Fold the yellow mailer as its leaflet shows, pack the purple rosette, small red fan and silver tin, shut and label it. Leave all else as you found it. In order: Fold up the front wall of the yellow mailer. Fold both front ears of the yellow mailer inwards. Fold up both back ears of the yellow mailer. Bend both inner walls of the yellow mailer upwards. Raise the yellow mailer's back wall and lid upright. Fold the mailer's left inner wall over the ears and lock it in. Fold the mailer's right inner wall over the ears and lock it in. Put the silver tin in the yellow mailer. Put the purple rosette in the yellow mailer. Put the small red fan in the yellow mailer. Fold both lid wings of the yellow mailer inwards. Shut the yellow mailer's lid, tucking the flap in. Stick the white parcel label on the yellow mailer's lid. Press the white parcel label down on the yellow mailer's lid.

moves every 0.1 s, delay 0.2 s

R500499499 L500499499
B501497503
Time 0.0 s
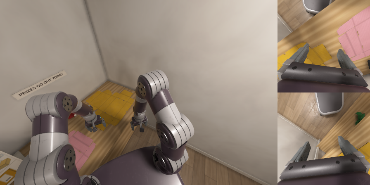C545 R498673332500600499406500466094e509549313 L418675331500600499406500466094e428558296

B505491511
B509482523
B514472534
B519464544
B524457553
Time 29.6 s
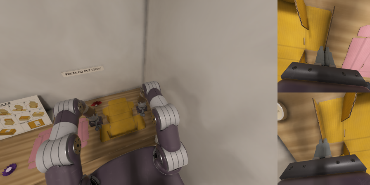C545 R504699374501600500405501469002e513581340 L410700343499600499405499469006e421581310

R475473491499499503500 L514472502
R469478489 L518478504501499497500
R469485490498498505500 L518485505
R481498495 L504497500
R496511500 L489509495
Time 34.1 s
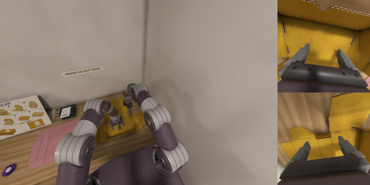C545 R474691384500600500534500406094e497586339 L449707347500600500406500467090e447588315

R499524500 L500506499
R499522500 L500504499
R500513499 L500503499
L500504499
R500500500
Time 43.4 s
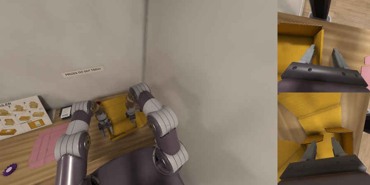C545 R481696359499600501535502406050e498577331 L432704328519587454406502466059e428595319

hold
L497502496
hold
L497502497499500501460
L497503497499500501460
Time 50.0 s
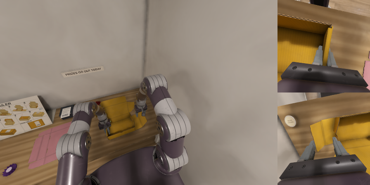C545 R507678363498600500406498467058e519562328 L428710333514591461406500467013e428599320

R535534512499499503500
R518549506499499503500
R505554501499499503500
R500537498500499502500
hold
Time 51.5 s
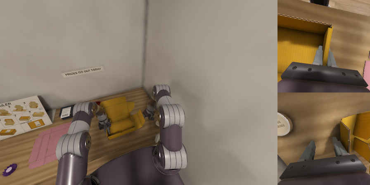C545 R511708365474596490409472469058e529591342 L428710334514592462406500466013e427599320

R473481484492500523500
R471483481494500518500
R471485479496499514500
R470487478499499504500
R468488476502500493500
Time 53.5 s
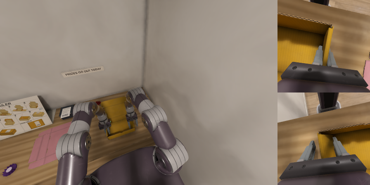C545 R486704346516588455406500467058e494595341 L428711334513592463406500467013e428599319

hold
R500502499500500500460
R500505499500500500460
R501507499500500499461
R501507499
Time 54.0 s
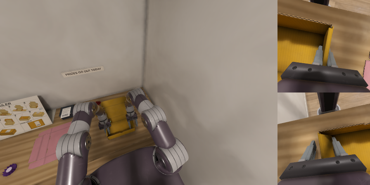C545 R485705346516587452406499467039e494597341 L429710334514592463406500466013e428599319

R499507499
hold
R498507499501500500500
hold
hold
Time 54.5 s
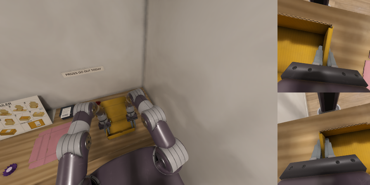C545 R486706347516586452406500467013e494598343 L428711334513592463406500466013e427599320

hold
R498510499500500500509
R498513499
R498514498500500500509
R499513497
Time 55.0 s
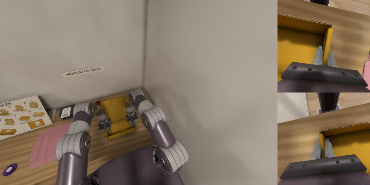C545 R486707347517587453406500467014e494599342 L428711334513592463406500466013e427599320

R499512496
R500512496495500499509
R500512495
hold
hold
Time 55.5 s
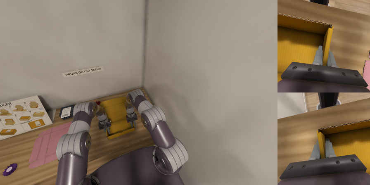C545 R485709348515589458406500467015e494599343 L428711335513592463406500466013e427599321

hold
R502511494
R502512495
hold
hold
hold
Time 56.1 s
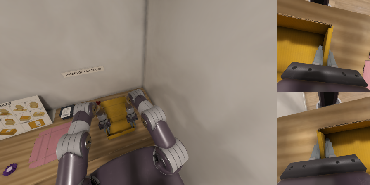C545 R485710349514590460406500466015e494599343 L428711335513592463406500466013e427599321

R503511494491501497490
hold
hold
R502511494491502496493
R502511493491502497494
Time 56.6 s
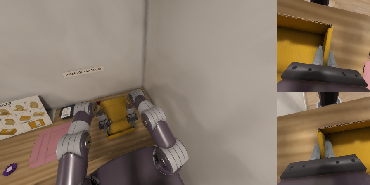C545 R486710349514590460406500466013e494598343 L428711335513592463406500466013e427599321

R502511494491502497494
hold
hold
hold
hold
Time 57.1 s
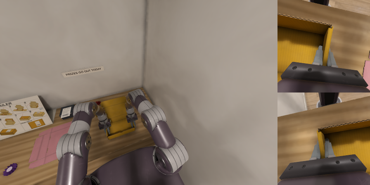C545 R486710349515591460406500466013e494598343 L428711335513592463406500466013e427599321

hold
R502512494491501497509
R503513494
hold
R503512494490501497509
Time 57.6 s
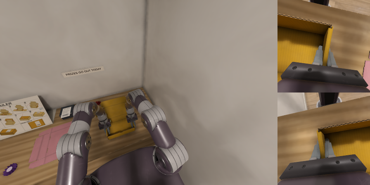C545 R486710349515591460406500466014e494599343 L428711335513592463406500466013e427599321

hold
hold
hold
hold
R502499493490502497540 L505494485492500497540
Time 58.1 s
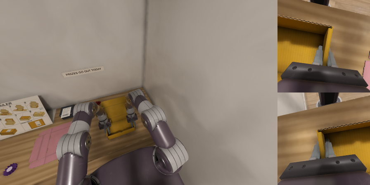C545 R486710349514591461406500466014e494599343 L428711335513592463406500466013e427599321

R500485493493502498540 L509484473490500497540
R498465498507501503540 L505470480503500502540
R499447504523501508540 L499456496520500507540
R508443507530507508500 L495447503528500510533
R520451512528516506500 L490448506527500510500
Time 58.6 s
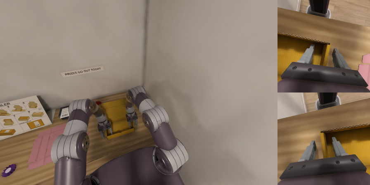C545 R486697347509596474405500468054e497580333 L431699326511595470406500466091e430581312

R539473515518528501500 L475461501519500507500
R556494514508538498500 L460476493509500504500
R563506512504543496500 L451486486
R566508510504545496500 L451488483500500501500
R566509506505545497500 L468493486
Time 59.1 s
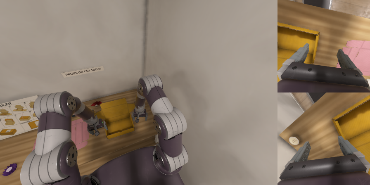C545 R507685355504600503403504522094e513563328 L415680326500600500406500466094e424560297

R567510504506545497500 L488497493
R566513503506544497500
R562515502506542497500 L500500500
R540511501504528497500
R518504500502512498500
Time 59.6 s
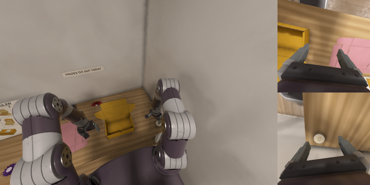C545 R541692357512599506449501586094e533570328 L407679323500600500406500466094e419559295

hold
R501500499
hold
hold
hold
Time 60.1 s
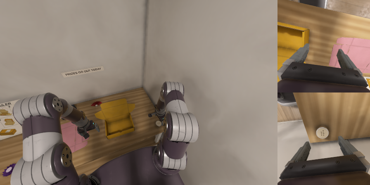C545 R546693357514599506458500591094e536572327 L407679323500600500406500466094e420559295

hold
R500499499 L499500498
hold
hold
hold
R502519498500500500497 Le501503498
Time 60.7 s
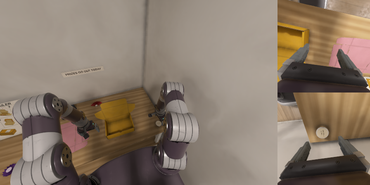C545 R546693357514599506458500591094e535572327 L407679323500600500406500466094e419559295

R503537498
R503539498
R502531499501500500497
R500522498
R500512498501500500497
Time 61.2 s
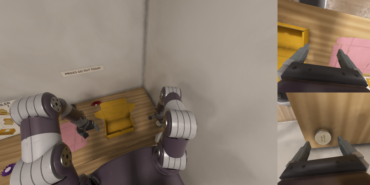C545 R547706357514599506458500591088e536584329 L407677323500600500406500466094e419557294

R500504499
R500501499500500500497
hold
R500499499500500500497
hold
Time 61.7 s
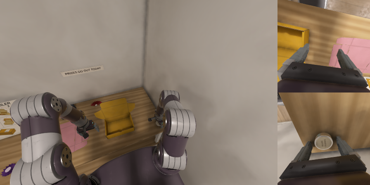C545 R547710357514599506459500591082e536588330 L407677323500600500406500466094e420557294

R500499499500500500497
hold
R500499500500500500497
hold
R500499499500500500497
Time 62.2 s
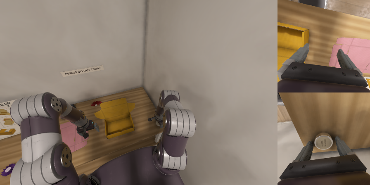C545 R547710357514599506458500591073e536587330 L407677323500600500406500466094e420557294

hold
R500500499500500500497
hold
R500499499500500500497
hold
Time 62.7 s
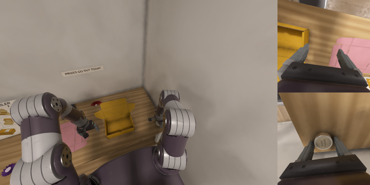C545 R547710357514599506458500591067e536588330 L407677323500600500406500466094e420557294

R499499499501500500497
hold
R500499499500500500497
hold
R500499499500500500497
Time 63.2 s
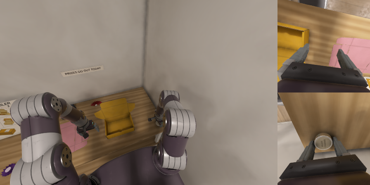C545 R547710357514599507459500591058e536587330 L407677323500600500406500466094e420557294

hold
R500499499500500500497
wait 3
R500472499
R498447499500499500500
R485443497500493500500
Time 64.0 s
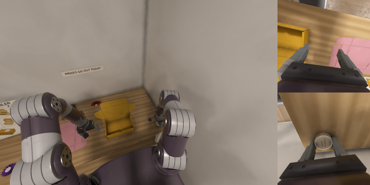C545 R547710357514599506459500591056e536587330 L407677323500600500406500466094e420557294

R469454493499486500500
R453473490498479501500
R441488489497473502500
R435495488498470502500
R434497487498470502500
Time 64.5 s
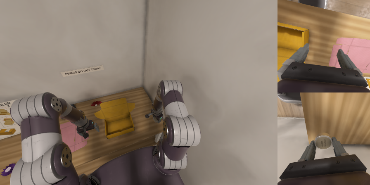C545 R535687355512599508442500582056e529566323 L407677323500600500406500466094e419557294

R435497486499470502500
R434497485499469502500e460496497 Le500500499
R434496486500469502500e461497495
R434496486500469502500e461499493 Le499500500
R434496487500470501500
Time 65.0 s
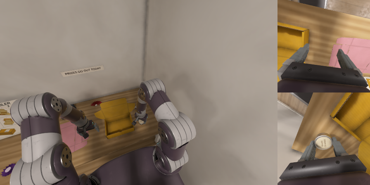C545 R500685349506599510408501539056e509563320 L407677323500600500406500466094e420558294

R435497486501470501500
R436496486501470502500
R441496488502472502500
R463497492501482501500
R485498496500493501500
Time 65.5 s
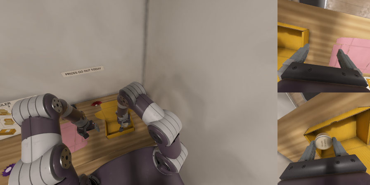C545 R463684342498599513402501479056e487565313 L407678323500600500406500466094e420558294

R497499498500498501500
hold
L501499499
hold
hold
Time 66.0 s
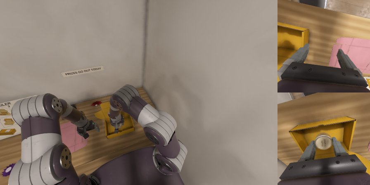C545 R456683341496599513405500468056e485566312 L407678323500600500406500466094e420558294

hold
R502499500
hold
hold
hold
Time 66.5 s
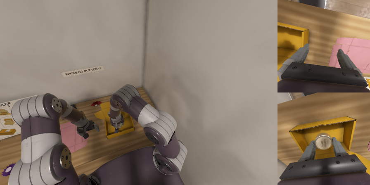C545 R456683341496599513405500468056e485566312 L407678323500600500406500466094e420558294

R500516503500501500500
R500533506500502500500
R499539506500502500500
R499537505
R500534502500501501500
R501531500
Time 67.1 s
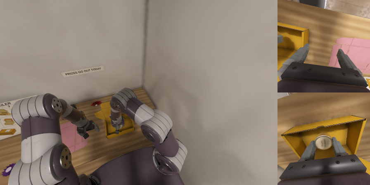C545 R456697344497599513404501470056e480579317 L407678323500600500406500466094e420558294

R501523500
R501513500
R500505499
hold
R501499499
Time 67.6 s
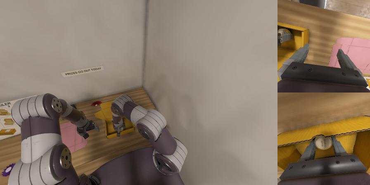C545 R456709344496599513404500471056e479588319 L407678323500600500406500466094e420558294

hold
R501499499501500500511 L501499500500500500493
hold
hold
R501499500
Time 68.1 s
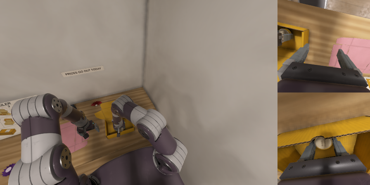C545 R456710344496599514404500471067e479589319 L407678323500600500406500466087e420559294

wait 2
R501495499 L502498499
R501474498
R502452497 L501499499
R506442495
R514444495499500499500
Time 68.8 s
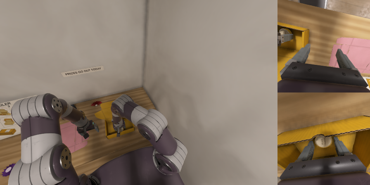C545 R456705344496599514404500471067e480585318 L407678323500600500406500466087e420558294

R532461500497499499500
R550478505496498498500
R559489509495498498500
R561492510495499498500
R562493509496499497500
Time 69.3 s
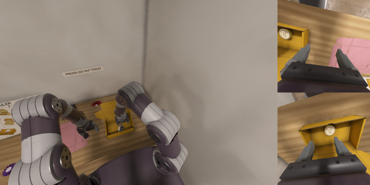C545 R468682344496599511405500470067e492563316 L407678323500600500406500466087e420558294

R563493508496498497500
R562493508496498497500
R557493509496499498500
R537496505
R515499501499500498500
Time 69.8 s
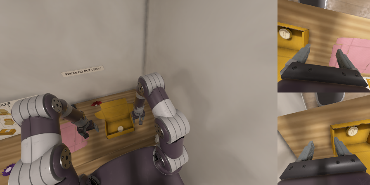C545 R502678349498600502406499466067e515556323 L407678323500600500406500466087e420558294

hold
hold
hold
R501499499
hold
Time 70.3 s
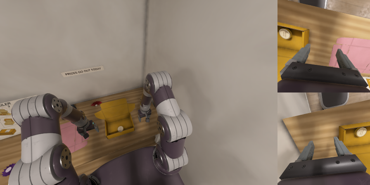C545 R509678350500600500406500466067e517556324 L407678323500600500406500466087e420558294

L502498499
hold
hold
L500500499
hold
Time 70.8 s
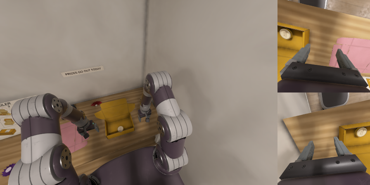C545 R509678350500600500406500466067e517556323 L407678323500600500406500466087e420558294

B500502503
B500507512
B500514525
B500521538
B500528549
B499533559
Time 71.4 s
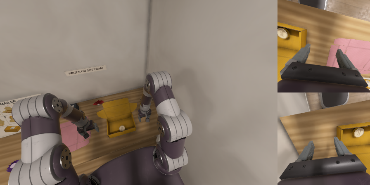C545 R508678350500600500406500466067e512556323 L406678322499600500406499466087e416558292

B499537567
B499540573
B499542576
B498543576
B498542575
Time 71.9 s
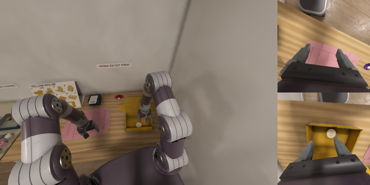C545 R508678350500600500406500466067e516556323 L407678322500600500406500466087e420558293

B498539570
B499536564
B499531555
B500525545
B500518533
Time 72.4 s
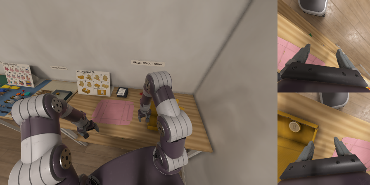C545 R509677350501600500406500466067e515556324 L408678323500600500406500466087e419558292

B500510519
B501504509
B505501509
B512503520
B520505534
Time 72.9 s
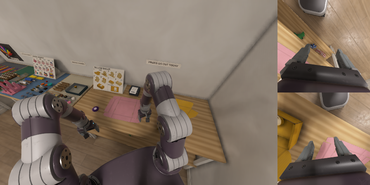C545 R509677350500600500406500466067e516556325 L407678323500600500406500466087e420558294

B527508547
B532510557
B537512565
B540512571
B542513575
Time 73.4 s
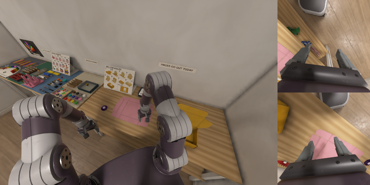C545 R508678350500600500406500466067e513556326 L407678323500600500406500466087e417558294

B542513576
B541513574
B539512570
B536511564
B531510555
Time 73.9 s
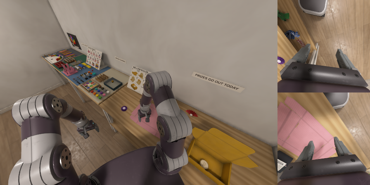C545 R509678350500600500406500466067e516556323 L407678322500600500406500466087e420558293

B524508544
B518505531
B510502518
hold
hold
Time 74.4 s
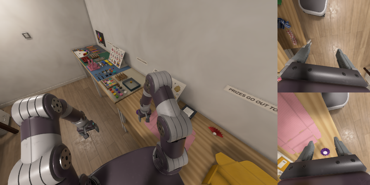C545 R509678349501600500406500466067e518556322 L408678322500600500406500466087e421558293

hold
hold
hold
hold
hold
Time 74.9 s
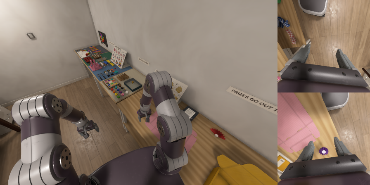C545 R508677350500600500406500466067e516556324 L407678323500600500406500466087e420558294

hold
R527501496500510499527 L524502514502505499500
R553504493500521498500 L547506531504510499500
R565506493499525497500 L558508538505513499500
R567506493499526497500 L559507538506513498500
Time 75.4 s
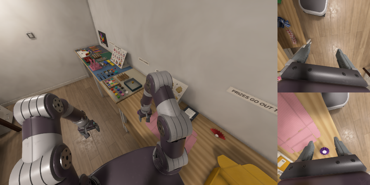C545 R517678349501600500403501476081e524556325 L414679327501600501404501470087e427560298

R565505492500526496500 L557507537506513498500
R564504491501526496500 L556507536506513498500
R563503490501525496500 L556507536506512498500
R564504491500525495500 L557507537507513498500
R565504492500526495500 L557507538507513499500
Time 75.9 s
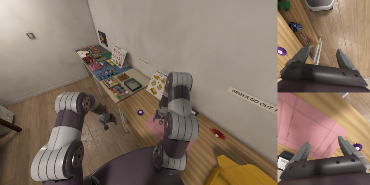C545 R550681345505600498403505523094e544558324 L443683347504599510400504494087e443567306

R566504492501526495500 L557507538507513499500
R565504491502526495500 L557507537507512499500
R564504491502526495500 L557506537507512499500
R564503491502525495500 L556506537507513499500
R565503492502525494500 L556507537507513500500
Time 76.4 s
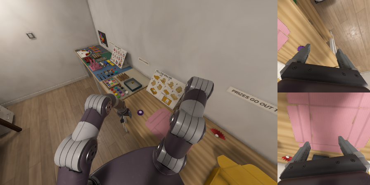C545 R583685341510599496424510565094e563564319 L473688367507598519402504517087e460580312

R565504492502525494500 L556507537507512500500
R565504491503526495500 L553506535507511500500
R564504491503525495500 L533503521505507500500
R564503491503525494500 L512500507
R564503491504525494500 L501498501502501499500
